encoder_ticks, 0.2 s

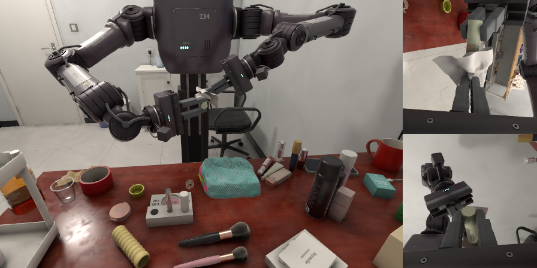R joints 56 41 -71 84 -50 68 -62, 432 -5 251, -42 90 9, 0 9 -100, 18. L joints 93 70 -103 133 -28 20 -21, 360 25 265, 0 -86 -52, -1 -52 86, 3. Torso joints 711. Base. Camera 959 -52 428, -89 8 -45, 9 100 -1
2690,2512,1240,3001,1482,2818,1338,18,3101,2848,878,3564,1726,2271,1804,3,711,0,0,2048

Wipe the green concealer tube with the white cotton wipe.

2692,2504,1230,2985,1486,2833,1326,0,3017,2836,863,3489,1852,2338,1744,6,711,-1,0,2048
